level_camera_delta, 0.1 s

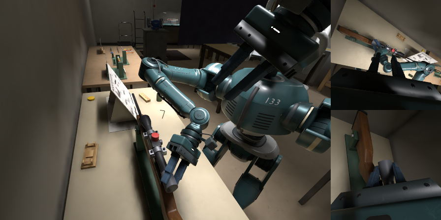R 41 415 267, -43 53 -73, -60 -77 -21, 35. L 120 120 273, -51 86 9, -45 -35 82, 30. Base. Camera 629, 4 55 83, 100 -7 0

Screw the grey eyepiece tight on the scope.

R500500500499500507490 L500500500 B500500500
